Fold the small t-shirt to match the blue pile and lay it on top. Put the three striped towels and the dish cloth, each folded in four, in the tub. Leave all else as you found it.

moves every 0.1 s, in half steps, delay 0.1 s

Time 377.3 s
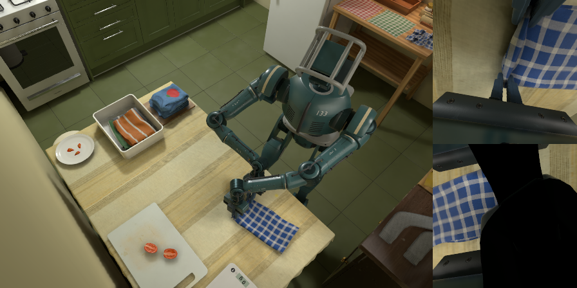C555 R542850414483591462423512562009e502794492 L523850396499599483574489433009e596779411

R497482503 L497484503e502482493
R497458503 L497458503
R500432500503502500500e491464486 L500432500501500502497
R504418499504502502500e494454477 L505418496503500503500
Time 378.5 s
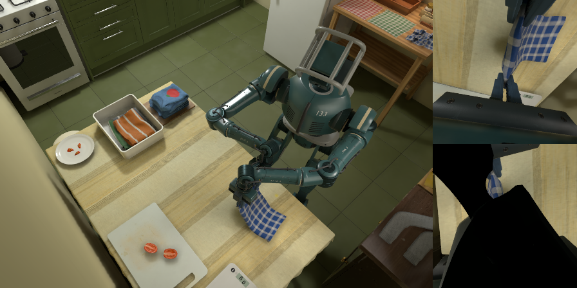C555 R544809411480593468422504563009e502774480 L527809392494599489576497435008e605756399

R501414489507488505500e506416485 L512414480509486505500e511480494
R498418491507486505500e506418492 L512420483508482504500e507462502
R491436495507480505500e503432503 L504438489507476505500
R486454496505474506500e496456511 L498452494504472507500
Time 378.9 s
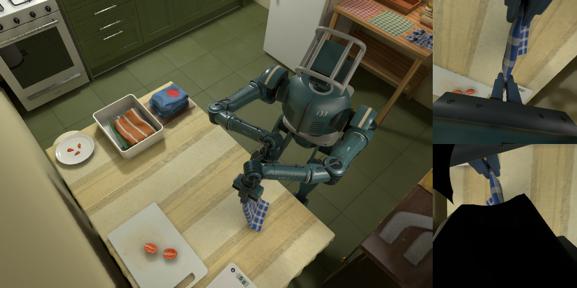C555 R544791409479594471417499556008e504758477 L529791388492600494582503443008e608748398

R480464498504472507500e493474514 L496466495504470507500
R475468498504472507500 L495468494505468506500
R469470500502470506500 L493470495505468506500
R464474501502470506500 L492472496504468507500
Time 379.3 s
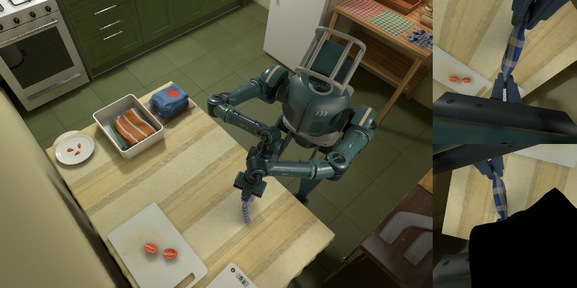C555 R540782408481594471408493539008e503751479 L529782387489599496592509462008e608744399

R462476501502470509500 L492476496504468507500
R462476501502470509500 L492478494505468506500
R460478502502470506500 L491480495505470506500
R456482503502472506500 L491480495504470507500
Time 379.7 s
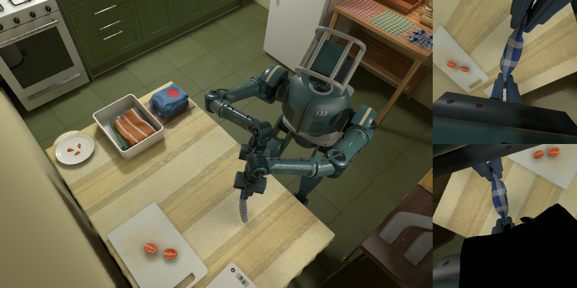C555 R532777409482593468402488518008e500749484 L527776386485599496598515484008e607741400

R457482502504472507500 L491480495504468507500
R459480500504470507500 L491480492505468506500
R460482499504470507500 L492480494504468507500
R460482499501470507500 L493480495501468507500
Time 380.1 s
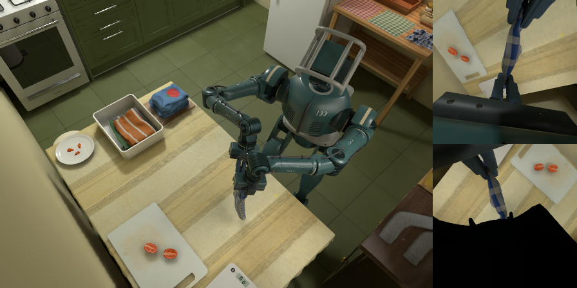C555 R523773409485593467402483496008e497749489 L525772385481598496598519507008e606740402

R463482499499470508500 L493480495499468508500
R463482499498472507500 L492480496498468507500
R462482498496472508500 L489480496495468507500
R462482498496472508500 L489482499495468507500
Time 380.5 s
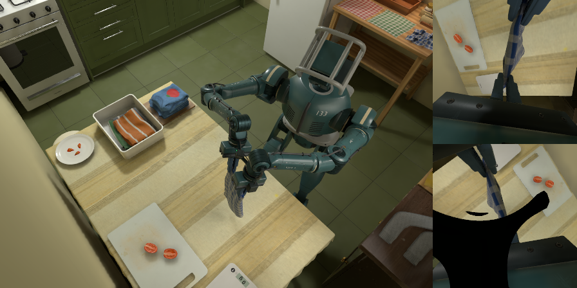C555 R515769408488592463406478476008e496749492 L523768385477597492592525529008e606738403

R460482499496472508500 L488482502495468507500e497482513
R460484499496472508500 L487482503494466508500
R459484498496472508500e494496515 L487482506494466508500
R459484498498472507500e496494514 L485484507495468507500
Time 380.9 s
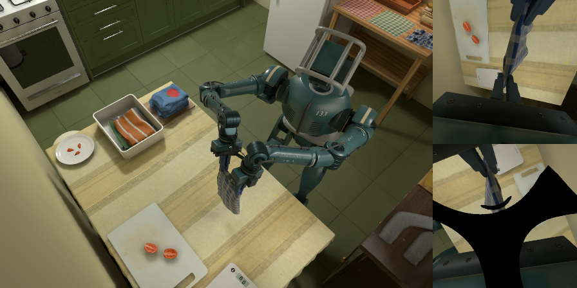C555 R508765408491590458414472458008e494749496 L520764386474595484582530548008e605735405

R459484498496472508500 L485484510495468507500
R459486498496470508500 L485484513495468507500
R458486496496470508500 L483486514495468507500
R459488495495472507500 L482486515495468507500
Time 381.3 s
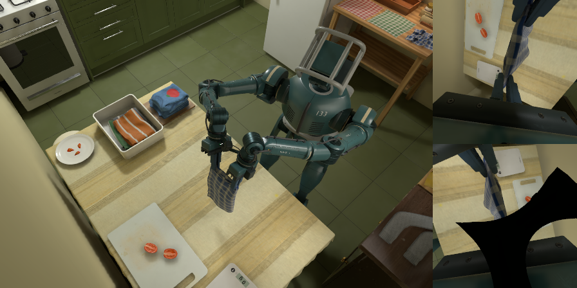C555 R499761407496589454426466441008e493748498 L517760389474593476567536565008e602733410

R463490497497476505500 L484488516495472507500
R469492497498480507500 L486490514495476507500
R477494498498484507500 L492494509497480505500
R483496498498488504500 L494496505498486504500
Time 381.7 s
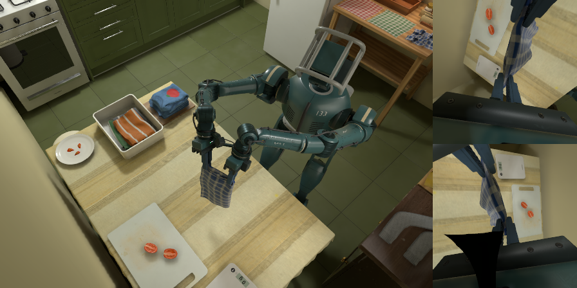C555 R492759406501587452440462430008e493749498 L513758393475592469551540576007e598732416

R489498499 L497496503
L500498500
L503500497499498498500
hold
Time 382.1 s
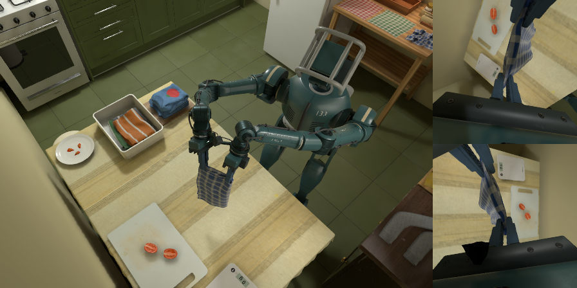C555 R490759406503587451444460427008e494749497 L512757394475591467546541579007e597731418

hold
hold
hold
hold
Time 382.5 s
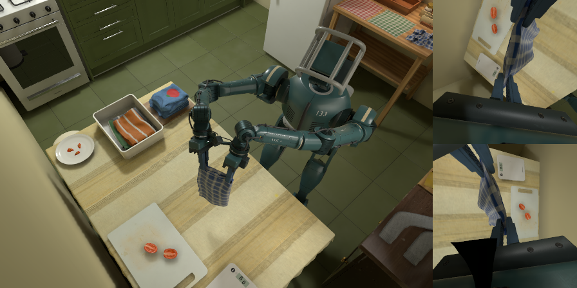C555 R490758406503587451444460427008e494749497 L512757394476591466545541579007e597731418

hold
hold
hold
hold
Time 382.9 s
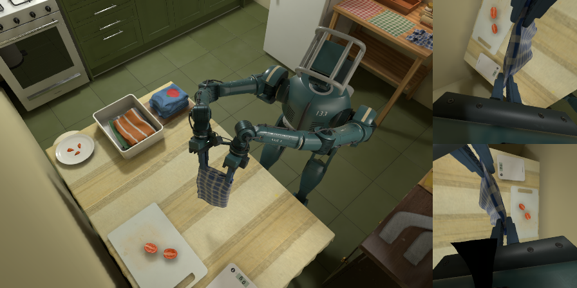C555 R490758406503587451444460427008e494749497 L512757394476591466545541579007e597731418

hold
hold
hold
hold
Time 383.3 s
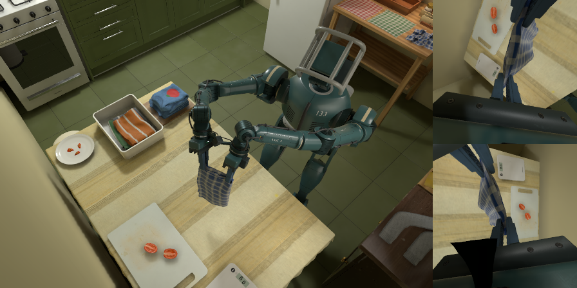C555 R490758406503587451444460427008e494749497 L512757394476591466545541579007e597731418

hold
hold
hold
hold
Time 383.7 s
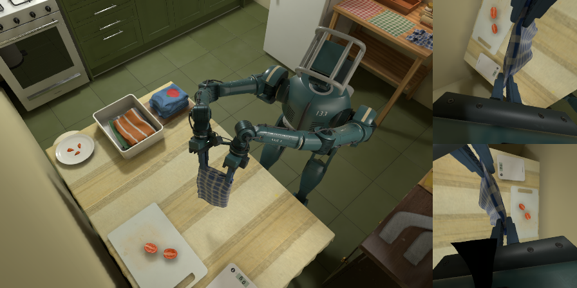C555 R490758406503587451444460427008e494749497 L512757394476591466545541579007e597731418

hold
hold
hold
hold
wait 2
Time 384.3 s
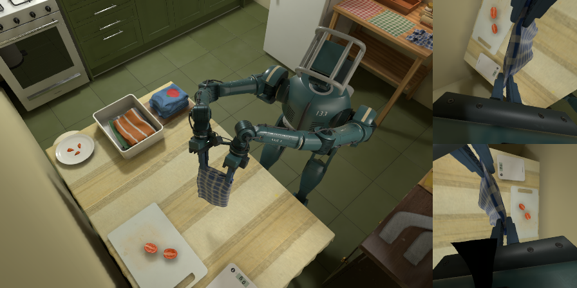C555 R490758406503587451444460427008e494749497 L512757394476591466545541579007e597731418

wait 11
B500499500
B500497499
B501494497
B501490496
R497502503 B501487495
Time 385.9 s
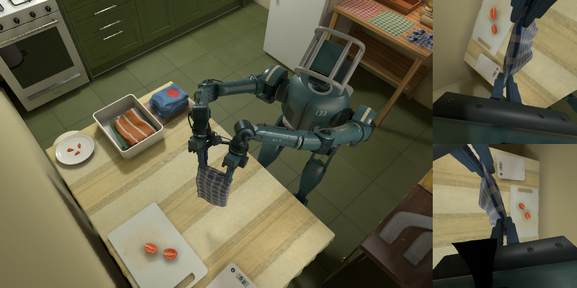C555 R488758407502587451444460427008e492749498 L511757395475591466546541579007e595731419

B501484494
B502482493
B502480492
B502477491
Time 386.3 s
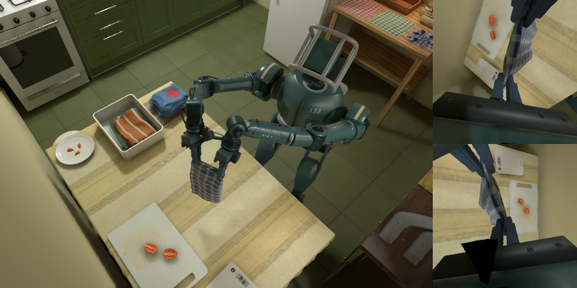C555 R481758412502587451443460428008e487749504 L503757400475591467547541578007e588731423

B502474490
B502472489
B502470488
B503469487
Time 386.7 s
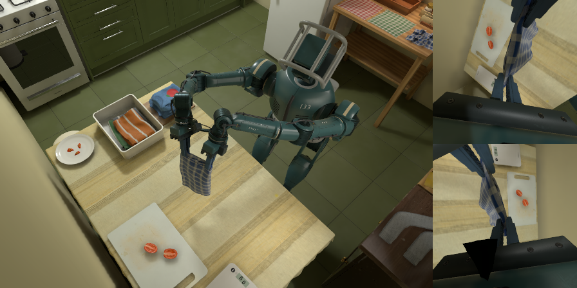C555 R469759422500587451441460430008e478749514 L491757409474591468549541577007e577731430

B503467487
B503465487
B503463486
B503462485
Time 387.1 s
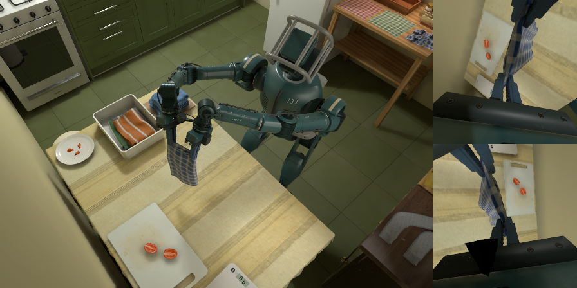C555 R455759435498587451438460432008e467749527 L476758421473591469552541575007e562731439

B503462484
B503461484
B503460484
B503460485
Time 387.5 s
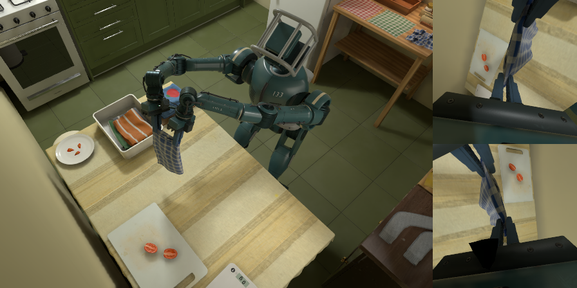C555 R438759452496587451435460435008e454749542 L458757437471591470555541572007e545731450

B503459484
B503460484
B503460484
B503460485
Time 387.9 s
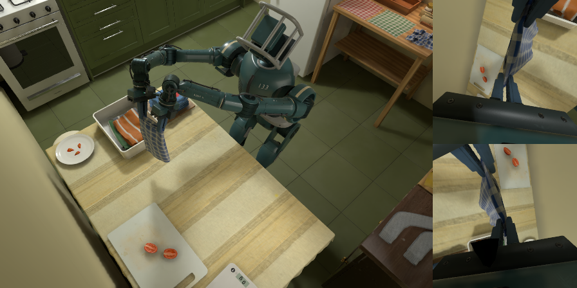C555 R421759470494587451432460438008e442749560 L441757454470591471558541570007e529731463

B503460485
B503461485
B503463485
B503465486
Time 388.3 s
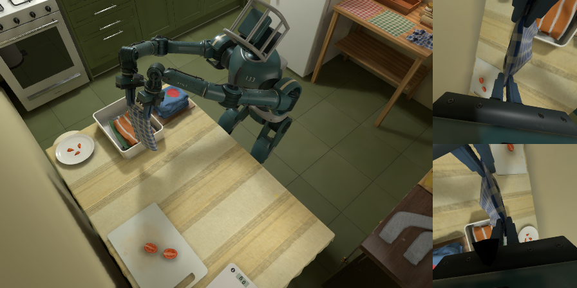C555 R406759488492587452430460441008e430749577 L425757472469591473562541567007e513731477

B503466486
B503468487
B503469488
B502471489
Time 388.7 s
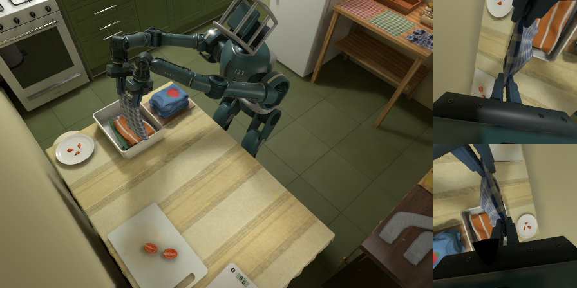C555 R393759505490587452427460444008e421749592 L411757487467591474564541564007e499731489

B502473489
B502476490
B502478491
B502481493
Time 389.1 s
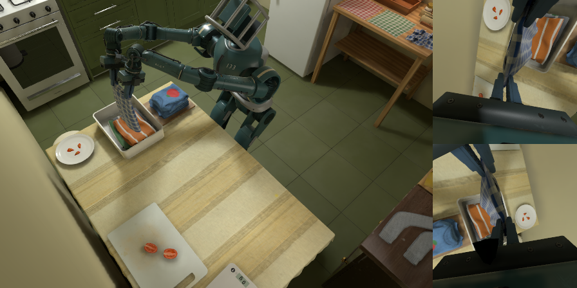C555 R383759519488587452426460446008e414749605 L401757500467591475566542562007e489731499

B502483494
B501486494
B501489495
B501492497
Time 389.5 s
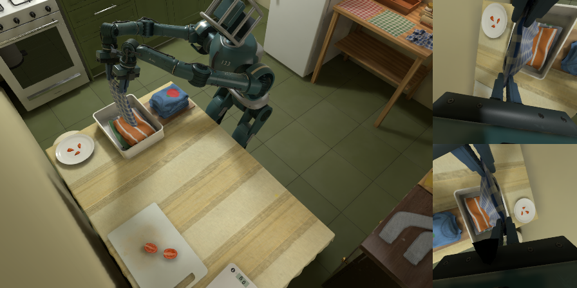C555 R377759527487587453425460448008e410749613 L395758509466591476568541561007e483731505

B500495498
hold
hold
hold
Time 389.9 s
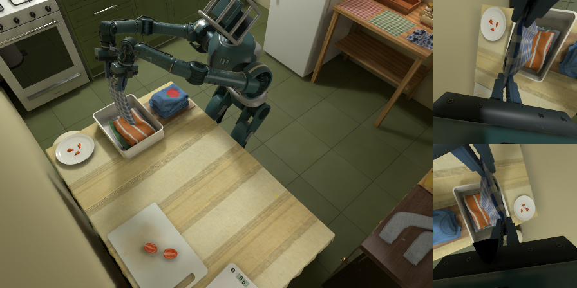C555 R375759530487587453424460448008e409749616 L393757512466591476568541560007e481731508

hold
hold
hold
hold
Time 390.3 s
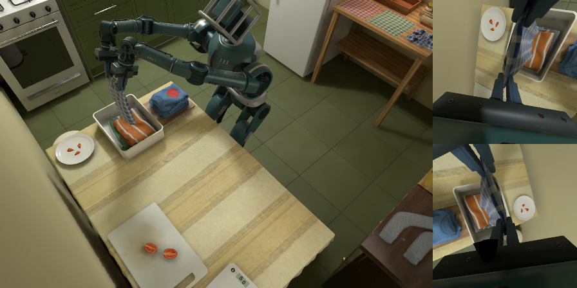C555 R375759530487587453424460448008e409749616 L393757511466591476568542561007e481731507

R500500500500500500500 L500500500500500500500
hold
hold
hold
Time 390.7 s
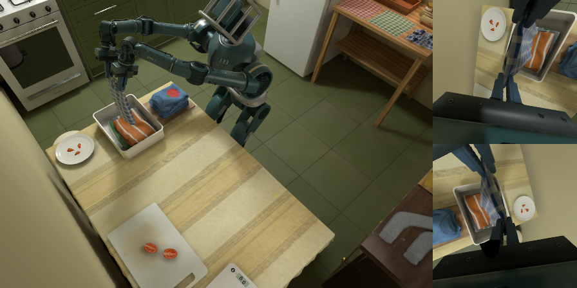C555 R375759530487587452424460448008e409749615 L393757511466591476567542561007e481731508

hold
hold
hold
R490506488495502504500 L490506491494500502500
R478514477489504506500 L478514479488500505500
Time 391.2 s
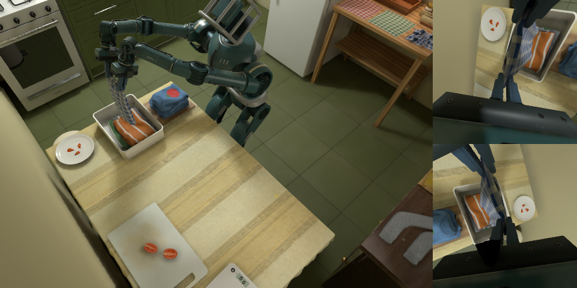C555 R375759530487587452424460448008e409749615 L393757511466591476568542561007e481731508

R468524467485506507500 L467526470482500507500
R462530461481508508500 L461532465479502509500
R463536458482508510500 L459536464481502511500
R462538461485506513500 L462538467483502511500
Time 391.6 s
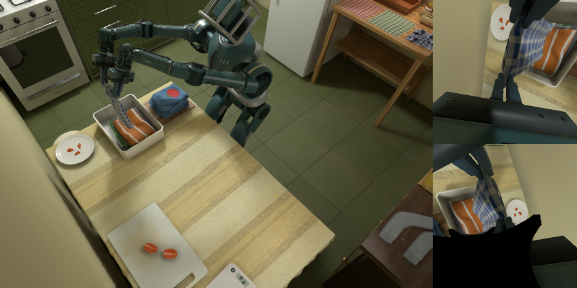C555 R368764523480580444425450456008e408753614 L385763505461585465565553555007e479735510

R469542469488506510500 L467542473488500510500
R481546480491504508500 L477548482492500509500
R503542500498500501500 L501544502497500503500
R522534521505498496497 L523534518503500495500
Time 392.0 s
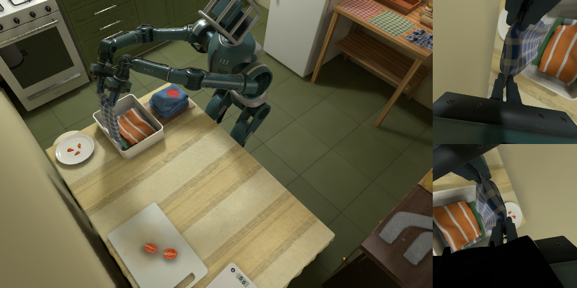C555 R363774517473575439427443462008e408760613 L380773500456579458561561551007e477742509

R539524535508496491500e498504535 L539524535509500490500e513490469
R547520544511494488500 L546520543513500487500e513486471
R550522544513494487500 L550522542514500486500
R547528541513494484500 L547526541514500483500
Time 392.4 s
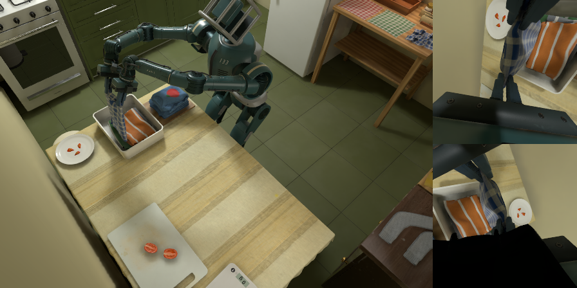C555 R371779525480580443425451456008e407761620 L388778507462585464566552555007e479740502

R546534540514492483500 L546534540514500483500
R543536539514492486500 L543538539513498484500
R541540536513492487500 L542540535513498484500
R538544533511494485500 L539544535513500484500
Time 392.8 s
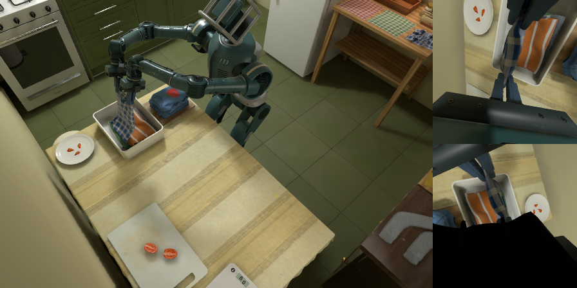C555 R381786533492586450423463448008e408764626 L398785515472592472570539559007e480742498

R537550532514494486500 L537550532514500486500e500516487
R533552527514492486500 L531552528514500486500
R526554522511494488500 L526554522511498488500
R523558518508496491500 L524558519509500490500
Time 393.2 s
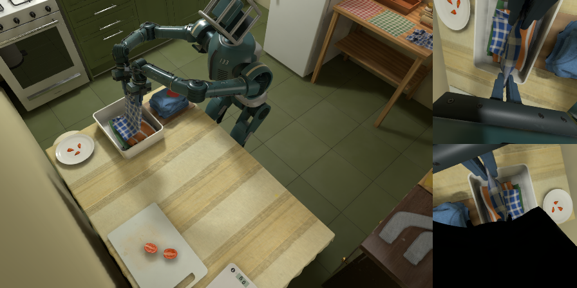C555 R388797539503591458422475442008e409767631 L405796522482596481574526562007e480746495

R517554514506496492500 L517554514506500492500
R512546511505496493500e503512510 L512546511505500493500
R508534506503498495500e502508506 L506536508505500493500
R504524502503500497500e501506502 L504526505
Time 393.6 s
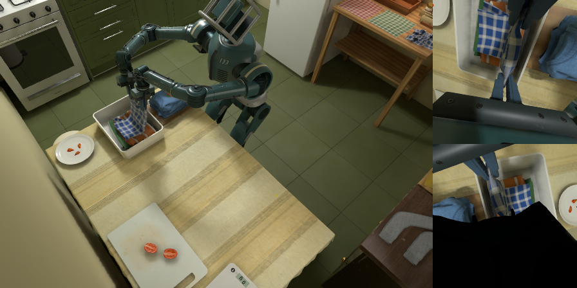C555 R392808542508592462423482439008e409771633 L408806525487598485575520563007e480752493

R503512500
hold
R498500501502498499500 L500500500
R498500501
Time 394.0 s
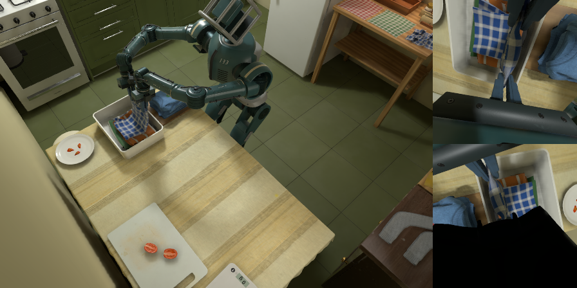C555 R392810542508592463422482439008e409772633 L408809525488598486575518564007e479754493

hold
hold
hold
R489504493498502501500 L488502492501502502500
R476508486498504504500 L474508485501502504500
